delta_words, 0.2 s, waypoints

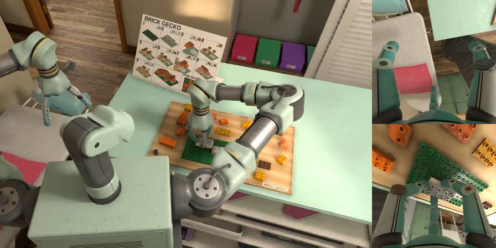R 71 907 695, 4 99 -10, 96 -7 -26, 31, tips 0 -21 145, 21 12 146, -21 12 146. L -410 735 702, 0 100 0, 100 0 7, 142, tips 0 82 147, 71 -41 147, -71 -41 147. Base. Camera 970, 1 76 65, 100 -2 0

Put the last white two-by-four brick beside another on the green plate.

R left 1 down 15 near 1 tipright 1 close 15t500508496i483494493m517494493 L right 0 tipaway 0 B500500500
